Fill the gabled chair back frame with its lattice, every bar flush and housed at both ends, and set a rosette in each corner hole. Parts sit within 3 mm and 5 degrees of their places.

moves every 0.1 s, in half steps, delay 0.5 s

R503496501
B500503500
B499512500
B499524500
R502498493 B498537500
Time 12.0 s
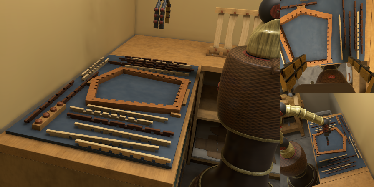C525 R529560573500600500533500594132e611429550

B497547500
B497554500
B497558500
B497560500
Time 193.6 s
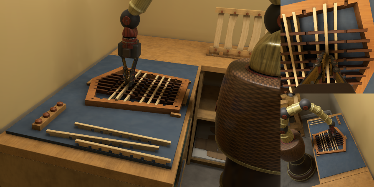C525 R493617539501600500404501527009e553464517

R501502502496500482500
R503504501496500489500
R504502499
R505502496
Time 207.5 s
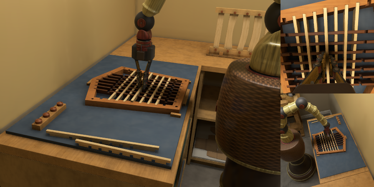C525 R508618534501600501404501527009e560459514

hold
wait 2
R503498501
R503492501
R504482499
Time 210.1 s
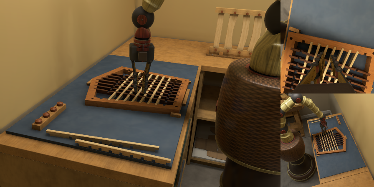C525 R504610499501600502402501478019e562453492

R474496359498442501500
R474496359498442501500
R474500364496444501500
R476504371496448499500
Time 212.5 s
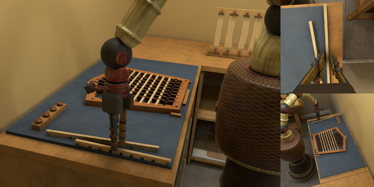C525 R489620423501600501473501404019e551471453

hold
hold
R502494499
hold
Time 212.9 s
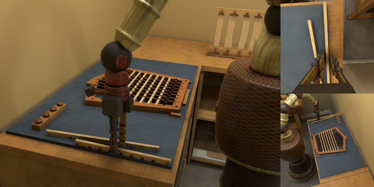C525 R489621423500600501473501404019e551472453

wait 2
R503498501501498502481
hold
R503496501500500500500
hold
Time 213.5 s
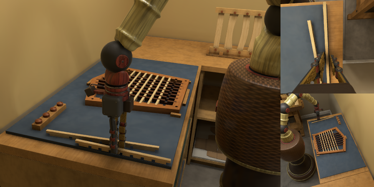C525 R489621423500600501473501404019e551472453

hold
hold
hold
hold
R503494501
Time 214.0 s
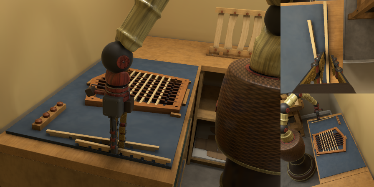C525 R489621423500600501473501404015e551472453

R503484501
R503470503
R504446507500502500500
R510432518500506500500
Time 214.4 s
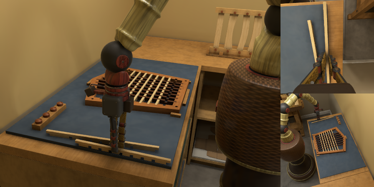C525 R489621423500600501473501404009e551472453

R523436545500518500500
R539458576500530500500
R550480604500542500500
R558492622499548498500
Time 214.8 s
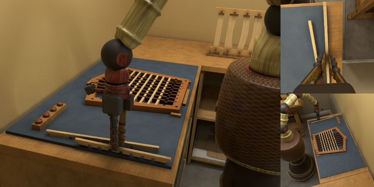C525 R489618423500600501473501404009e553468454

R562496629499552498500
R563496631502552499500
R562496629502552499500
R563498631502552499500
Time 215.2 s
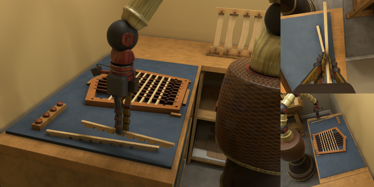C525 R494608434500600501459500409009e560458463

R563498631502554499500
R563496631502554499500
R563496631502554499500
R563498631504552499500
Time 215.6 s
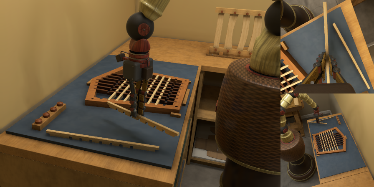C525 R506607459500600500430499429009e566451476

R563498631503552497500
R563498631503552497500
R563500631502554499500
R562502629502552499500
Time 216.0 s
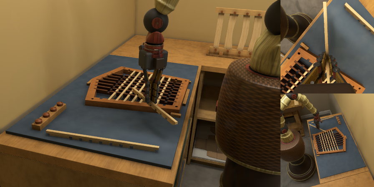C525 R519607485500600499409499459009e573447490

R555510613504546499500
R542516592504536499500
R526520555504522499500
R511514528504510499500
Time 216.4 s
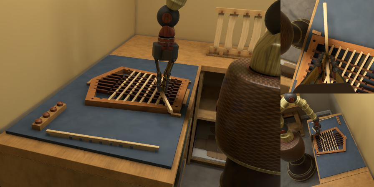C525 R531607511500600499400500495009e579445503

R502506508
R501500502
R502498499500500500500
hold
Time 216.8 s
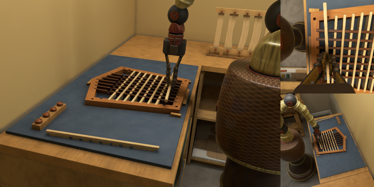C525 R541610532500600499403500524009e581447514

hold
R498504494494500487500
R498510488490502476500
R497514490493502477500
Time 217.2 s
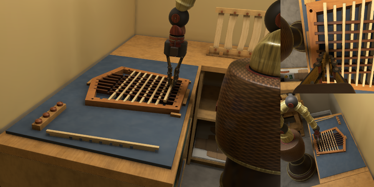C525 R542612534500600501404500527009e580447514

R499514496
R505508503
R508506504
R507508508
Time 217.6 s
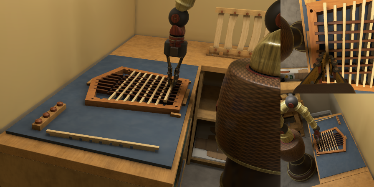C525 R542613533505600498404506527009e576450515

R507510508
R507514508
R508518504
R507520502
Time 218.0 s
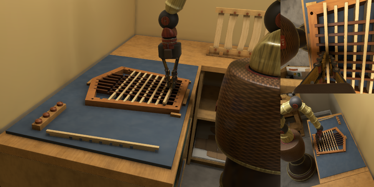C525 R541614533513599496405513527009e573451516

R508522499
R508522498
R508522493
R508520491
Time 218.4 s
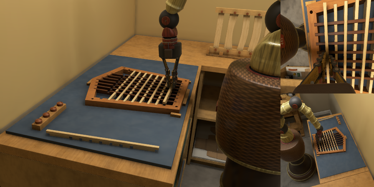C525 R541615533513599495405514527009e573452517

R509520489
R508520491
R506518494
R505518496
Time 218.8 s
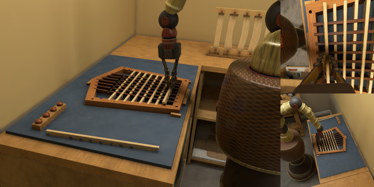C525 R540615534513599496405514527009e572452517

R504516499499500504500
R501510502501500508500
R501510502502500514500
R502510499504500518500
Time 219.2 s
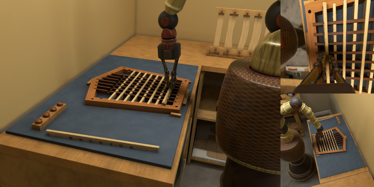C525 R540615533513599496405513527009e571452517

R504508501504500520500
R504506501
hold
R501506502500500500500
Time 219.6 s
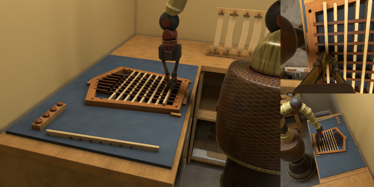C525 R541617533510599496404511527009e573452517

hold
hold
hold
R500500500
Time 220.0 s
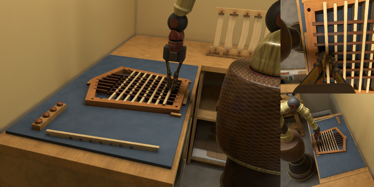C525 R541617533500600499404501527009e576451516

R500496500500500500500
R500494500
R500492500
hold
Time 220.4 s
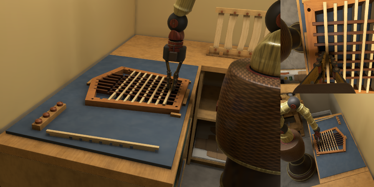C525 R541617533501600499404501527009e576451516

hold
hold
hold
hold
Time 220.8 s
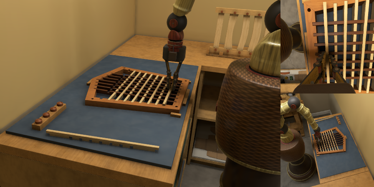C525 R541617533502600499404502527009e576451516

R504498505498500494500
R506498506494500487500
R506500506493500483500
R505502503495500485500
R504504499499500490500
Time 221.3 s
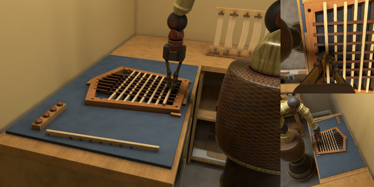C525 R541616533501600499404501527009e576450516

R501504497
R501502496
R502502493
R499502490
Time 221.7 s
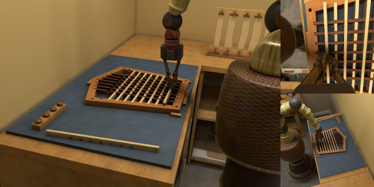C525 R541617534511599495404512527009e573452518

R498502488
R497504490
R496504493
R496502495
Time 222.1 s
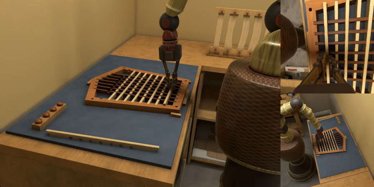C525 R541617534513599495405513527009e571453518

R495502497499502504500
R495502497501502510500
R495502497502502514500
R499504496504502520500
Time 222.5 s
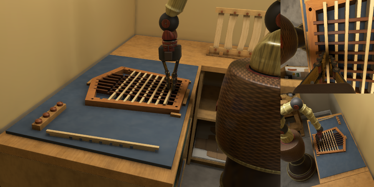C525 R541617534513599495405514526009e571453517

R501504496504500520500
R501502496504500513500
hold
R499502496501500502500
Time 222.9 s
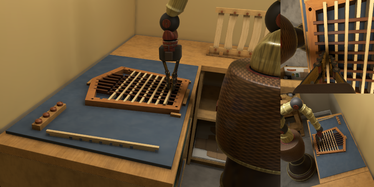C525 R541617534509599496404510526009e572453517

hold
hold
hold
R502496499500500500500
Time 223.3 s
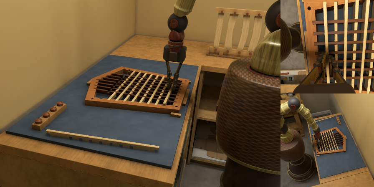C525 R541618534501600498404501527009e576452517

hold
hold
hold
hold
hold
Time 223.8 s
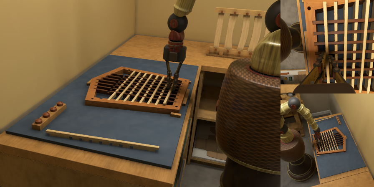C525 R541618534501600498404502527009e576451517

hold
hold
hold
R502496499500500500510
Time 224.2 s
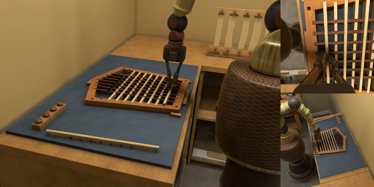C525 R541618534501600498404501527009e576451517

hold
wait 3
R503498501
hold
hold
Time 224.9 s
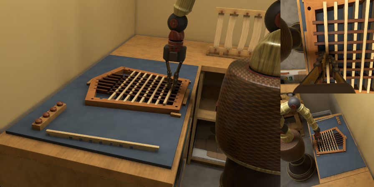C525 R541617534501600498404502527009e576451517

R502494499
R499486496501500502500
R505484494
R518490492
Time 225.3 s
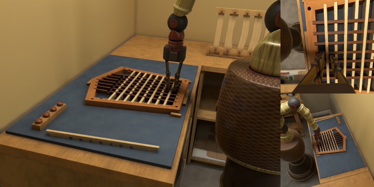C525 R542617534501600498404502527019e576451517

R523502495
R516512497
R506514500
hold
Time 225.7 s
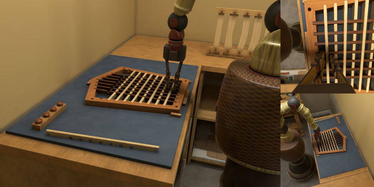C525 R541616533500600498404501527019e577450516

R500496500
R499484498
R491466484498492501500
R480452462500482500500
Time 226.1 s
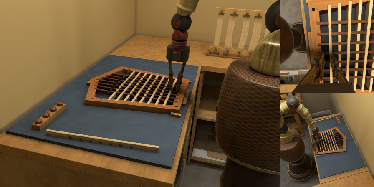C525 R544617532500600498404501527019e577451516

R461458437501470502500
R444476411500458500500
R433492395500450500500
R429498388500446500500
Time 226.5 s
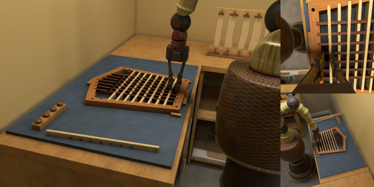C525 R544615531501600498403501525019e579449514

R429498388498444501500
R429496388496444501500
R431496388496444501500
R431496388498446501500
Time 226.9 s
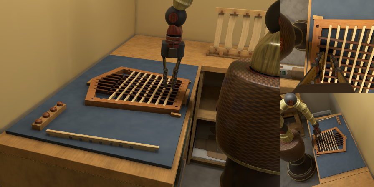C525 R533609515501600500400501499019e577446504

R429496388498446501500
R429498388496446501500
R429498388496444501500
R429498390496444501500
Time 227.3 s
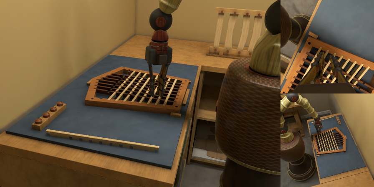C525 R518609493501600500408502462019e570449492

R429496388499446503500
R429498388499446503500
R430498392499446503500
R434502397498448501500
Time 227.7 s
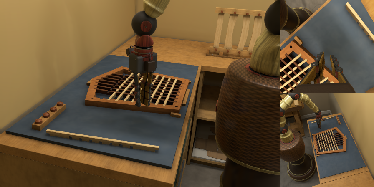C525 R504609471502600501428502430019e562454480

R446504414496458501500
R462504439496470501500
R480500469497482503500
R494496487499492503500
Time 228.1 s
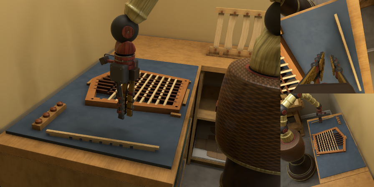C525 R489610448501600502459502409019e555461468

R502496499
hold
hold
hold
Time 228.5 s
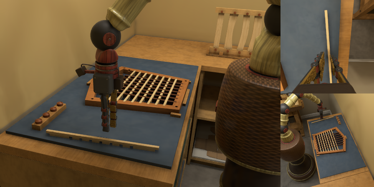C525 R480611435501600501481501402019e550467461

R503510501
R503520501
R503528503
R501524502
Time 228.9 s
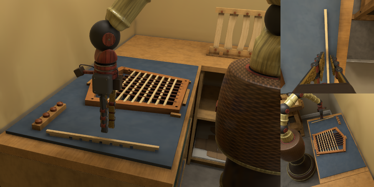C525 R480611434500600501482501402019e550467461

R503524501
R503522501
R503518501
R501514502
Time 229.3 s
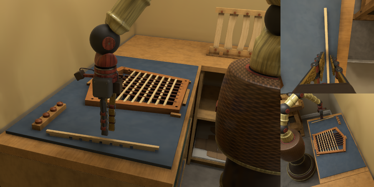C525 R480615435500600501482501402019e549469460

R501508502
R503502501
hold
hold
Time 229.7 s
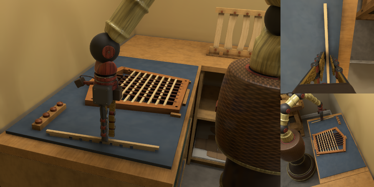C525 R480620435500600501482501402019e547473459

hold
R503496501500500500481
hold
hold
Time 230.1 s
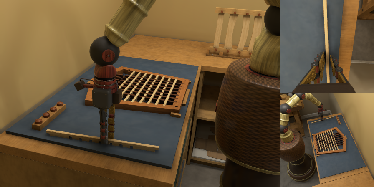C525 R480622435500600501482501402019e546474459

hold
hold
hold
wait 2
R503494501
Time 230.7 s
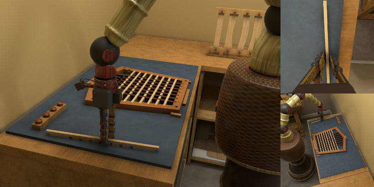C525 R480622435500600501482501402014e546474459

R503484501
R503468503
R502446508499502503500
R502432518500508500500
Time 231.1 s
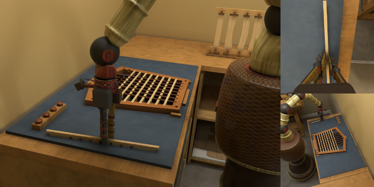C525 R480622435500600501482501402009e546474459

R499438549500522500500
R499458582500536500500
R499480616500550500500
R499490635499558498500
